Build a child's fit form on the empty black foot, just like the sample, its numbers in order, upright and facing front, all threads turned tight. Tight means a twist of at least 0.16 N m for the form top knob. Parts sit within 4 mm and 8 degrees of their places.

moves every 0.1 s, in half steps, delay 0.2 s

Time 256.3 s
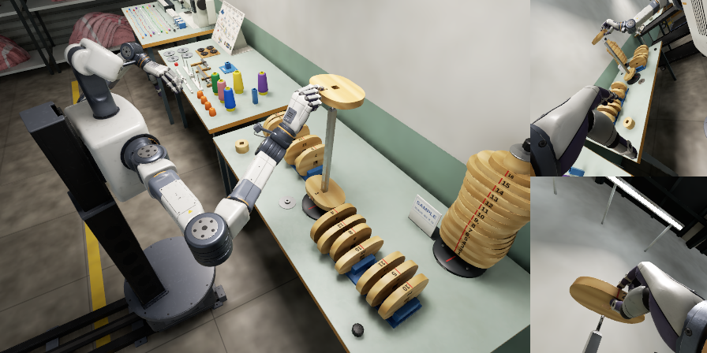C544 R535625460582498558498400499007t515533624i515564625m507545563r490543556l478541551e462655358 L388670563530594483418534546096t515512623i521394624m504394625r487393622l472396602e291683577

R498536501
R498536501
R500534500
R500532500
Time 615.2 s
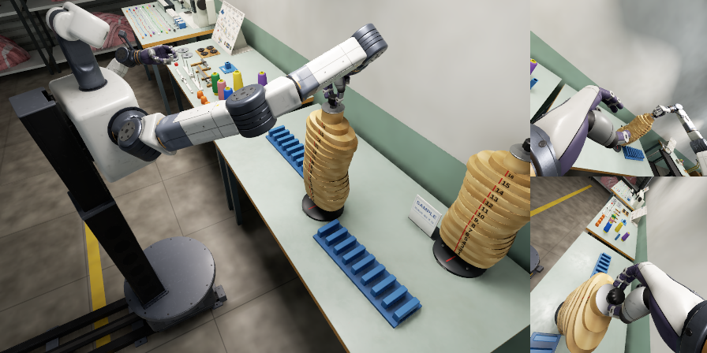C544 R547630466500600501468499595036t515522624i524572625m506572625r490540566l479539559e489603409 L395635569565499424424508435045t515483625i523424626m506423625r490460566l479461559e288686555

Rt500499500i500496500m500495500
Rt500501500i499500500m500499500
Rt501510498i499498499m500497498r500500499l500500499
Rt502519495i499494498m499494497r500500497l500500498
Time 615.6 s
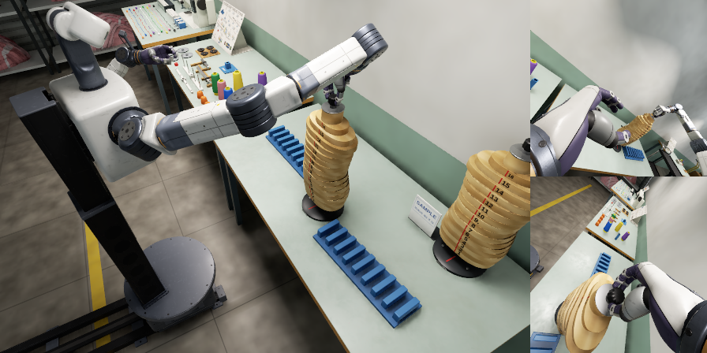C544 R547630466500600501468499595029t515523625i524567625m506567626r490540566l479539559e489603409 L395635569565499424424508435045t515483625i523424626m506423625r490460566l479461559e288686555

Rt502523493i499490498m499490496l501500497
Ri499490498r500500497
Rm500489496r500500497l501501497
R500500500500514500500r500500497
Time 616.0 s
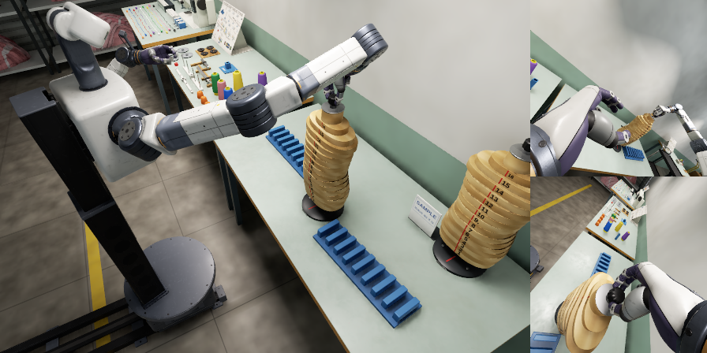C544 R547630466500600501468499595026t515527624i524568625m506568625r490540563l479539557e489603409 L395635569565499424424508435045t515483625i523424626m506423625r490460566l479461559e288686555

R500500500499544498500r500500497l500500498
R500500500499574498500r500500497l500500498
R499500498500594500500e469504412
R500500500500600500500
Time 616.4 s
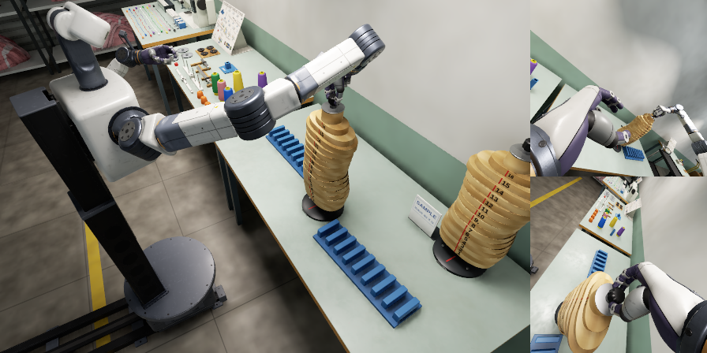C544 R547630466500600500489500599026t515527624i524567625m506567625r490540560l479540554e486602399 L395635570565499424424508435045t515483625i523424626m506423625r490460566l479461559e288686555

R501500502502598499500r500501498l500501499
R501500502500598500500
R500500500500598500500
R501500502500598500500i498490497r499501499l500501499
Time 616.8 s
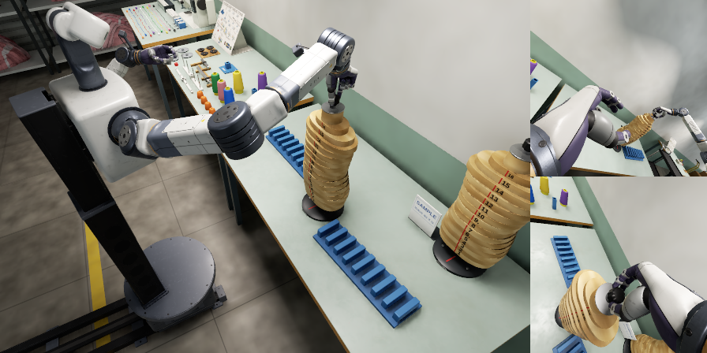C544 R547630466501600500558500582026t514527624i524567625m506567625r490540557l479540552e480600387 L395635570565499424424508435045t515483625i523424626m506423625r490460566l479461559e288686555

R501500502500600500500
R501502502500604500500
R502502499500606500500r500502499
R502500499500606500500
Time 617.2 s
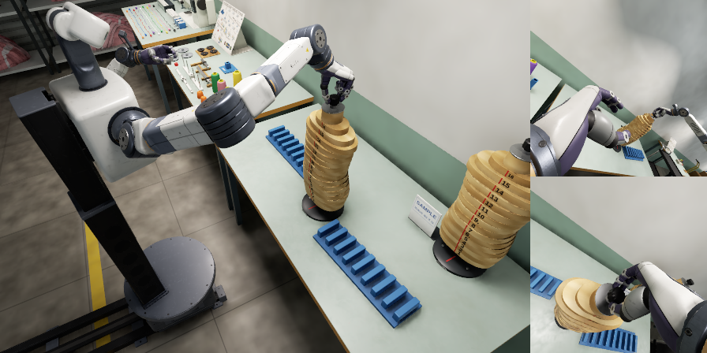C544 R547630466500600500598500522026t515527624i524567625m506567625r490541556l478542551e476588393 L395635569565499424424508435045t515483625i523424626m506423625r490460566l479461559e288686555

R502500499500606500500e514474598
R502502499500604500500e524498599
R502502499500598500500
R502502499498586501500
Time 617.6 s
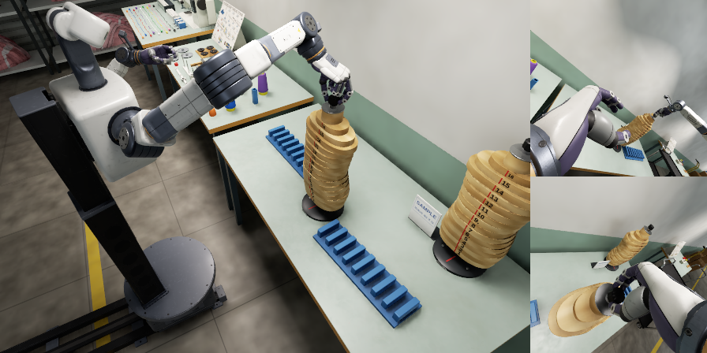C544 R547630466500600500585500447026t515526624i524567625m506567625r490543556l478542551e478582413 L395635570565499424424508435045t515483625i523424626m506423625r490460566l479461559e288686555

R500502500498550501500
R500502500500518500500
hold
R500500497
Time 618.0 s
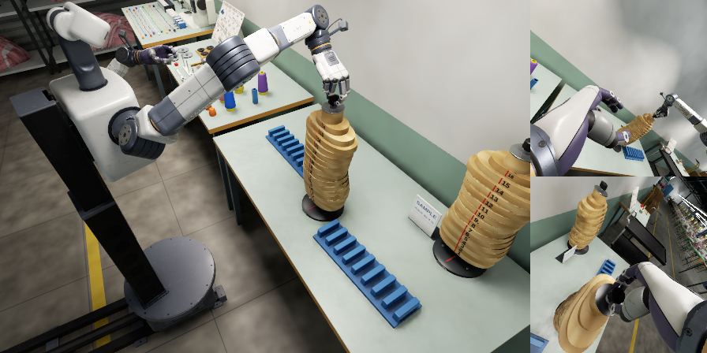C544 R547630466500600499549499413026t514526624i524567625m506567625r490543556l478542551e480582426 L395635570565499424424508435045t515483625i523424626m506423625r490460566l479461559e288686555

hold
Rt501513497i499494499m500494498
Rt500502500i500499500m500499500
Rt500498500i500502500m500502500
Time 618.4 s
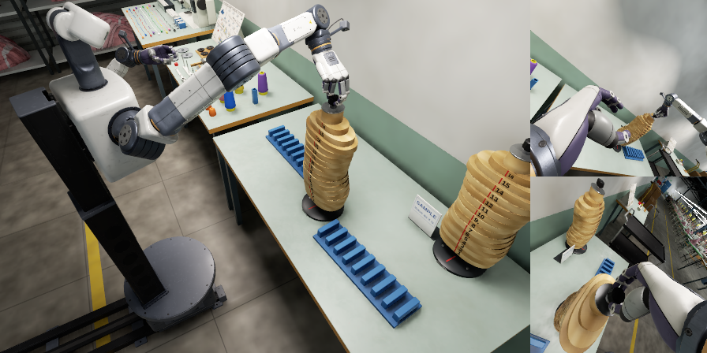C544 R547630466500600499548499412026t514526624i524567625m506567625r490543556l478542551e480582426 L395635570565499424424508435045t515483625i523424626m506423625r490460566l479461559e288686555

Rt500497500i500504500m500504500
Rt500497500
hold
Rr500499502l500499501
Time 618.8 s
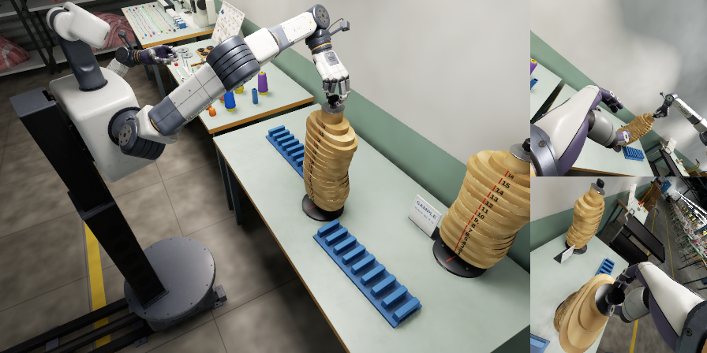C544 R547630466500600499548499412033t514523624i524571625m506571625r490543556l478542551e480582426 L395635570565499424424508435045t515483625i523424626m506423625r490460566l479461559e288686555

Rr500498504l500499503
R500500500500488500500t501500500m500501500r500499503l500499503
R500500500500458500500i500501500r500499506l501499506
R500500497500428500500l501499504
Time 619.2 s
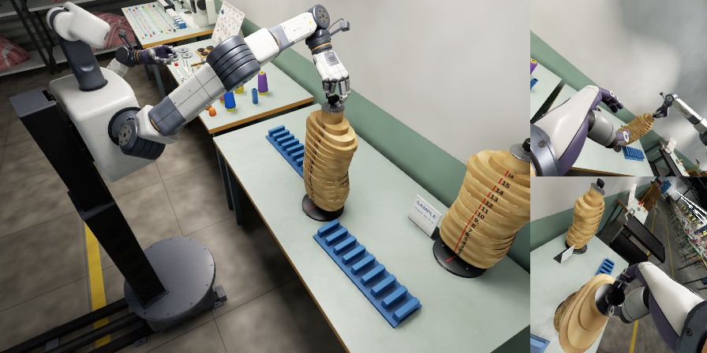C544 R547631466500600499551499414035t514521625i524571625m506572625r490541559l478540554e480582425 L395635570565499424424508435045t515483625i523424626m506423625r490460566l479461559e288686555

R499498498501408502500r500500504l500500503
R499498498501398502500r500500502l500500502
R500500500502396499500r500500502
R501500502502396499500
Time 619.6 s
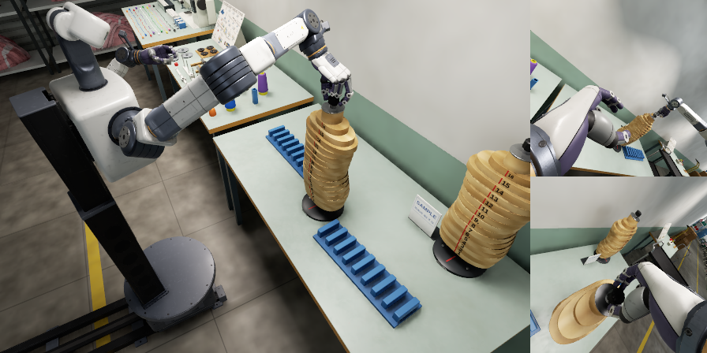C544 R547630466499600499592500461036t515522625i524572625m506572625r490541564l478540558e478584406 L395635569565499424424508435045t515483625i523424626m506423625r490460566l479461559e288686555

R500500503502396499500r500499501e504564419
R498500501503398500500
R500502497501398502500
R502500499500398500500
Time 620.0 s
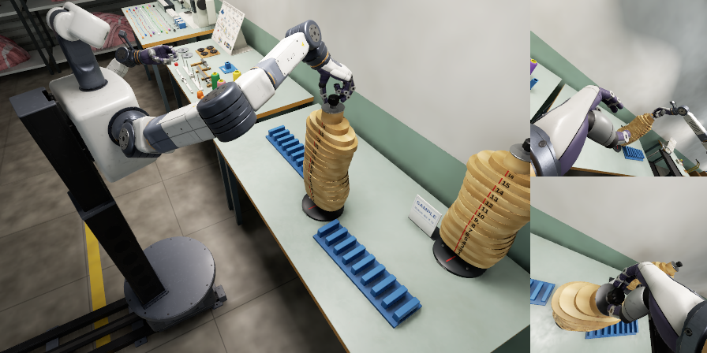C544 R547630466500600500593500537036t515522625i524572625m506572625r490540566l478540559e478596389 L395635569565499424424508435045t515483625i523424626m506423625r490460566l479461559e288686555

R500500500502400499500
R500500500500400500500
R502500499500396500500
R500500500500396500500
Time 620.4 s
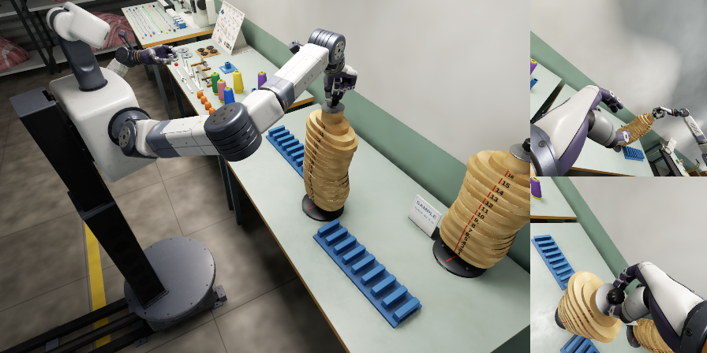C544 R547630466500600500543500590036t515522625i524572625m506572625r490540566l478540559e482602389 L395635569565499424424508435045t515483625i523424626m506423625r490460566l479461559e288686555

R501500502502402499500
R500500503502418499500
R498500501500452500500
R497500500
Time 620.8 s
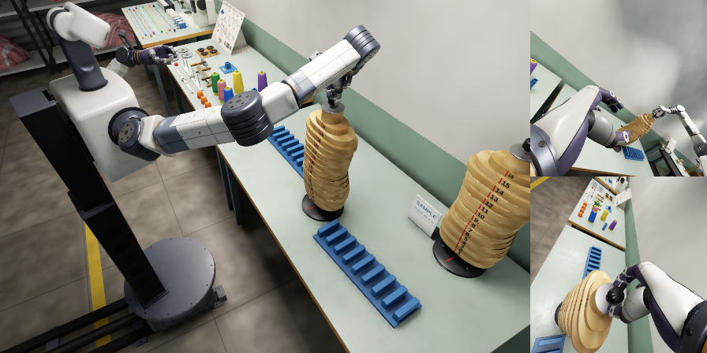C544 R547630466500600501475499597036t515522625i524572625m506572625r490540566l478540559e488603406 L395635570565499424424508435045t515483625i523424626m506423625r490460566l479461559e288686555

hold
hold
hold
hold
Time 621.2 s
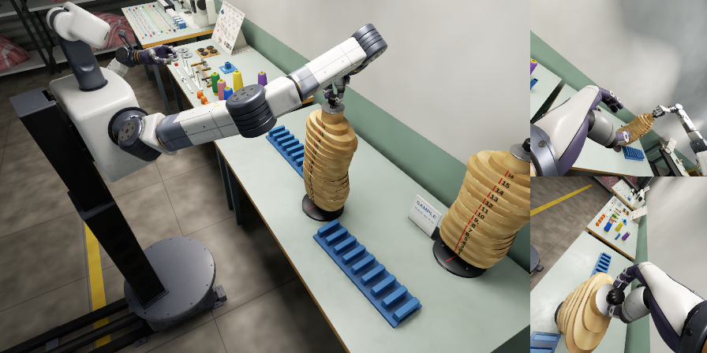C544 R547630466500600501468500595036t515522625i524572625m506572625r490540566l478540559e489603409 L395635569565499424424508435045t515483625i523424626m506423625r490460566l479461559e288686555

R501500502
hold
hold
Rt500506500i500495500m500495500
hold
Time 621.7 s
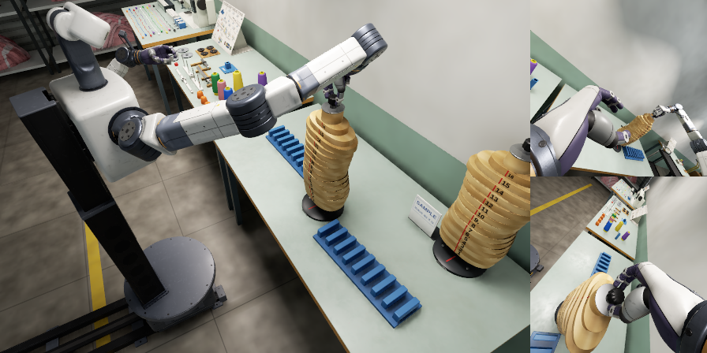C544 R547630466500600500468500595036t515522625i524572625m506572625r490540566l478540559e489603409 L395635570565499424424508435045t515483625i523424626m506423625r490460566l479461559e288686555

Rt500505500i500495500m500495500
Rt500501500i500499500m500499500
Rt501510498i499496499m500496499r500500499
Rt501518495i499493498m500492497r500500497l501500498
Rt502523493i499490497m500490496
Rr500500497l501500497
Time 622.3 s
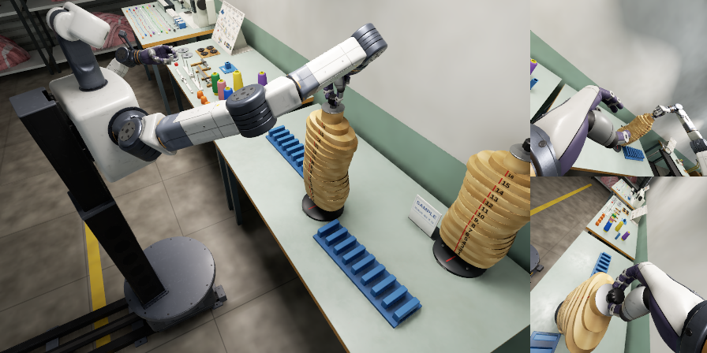C544 R547630466500600500468500595028t515525625i524568625m506568626r490540565l478540559e489603409 L395635570565499424424508435045t515483625i523424626m506423625r490460566l479461559e288686555

R501500502500506500500t502522493i499489497m499489496r500500497
R501500502500536500500r500500497l500500498
R500500500500566500500r500500497l500500498
R499500498500588500500e469506409
